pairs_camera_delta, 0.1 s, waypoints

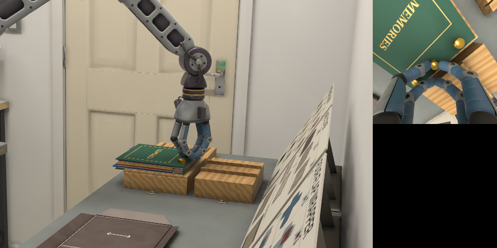R 13 79 1534, -4 98 21, 85 -8 52, 12, tips 19 -14 146, 18 14 146, -18 6 143, -18 -6 143. Camera 1304, 4 -98 -21

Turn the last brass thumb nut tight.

position x=-17 y=+0 z=-1 rotation rx=-2.1 ry=+54.0 rz=+11.4 grip=-12 thumb thumb_x=+0 thumb_y=+11 thumb_z=-4 index index_x=+0 index_y=-15 index_z=-6 middle middle_x=+0 middle_y=-7 middle_z=-3 ring ring_x=+0 ring_y=+6 ring_z=-3
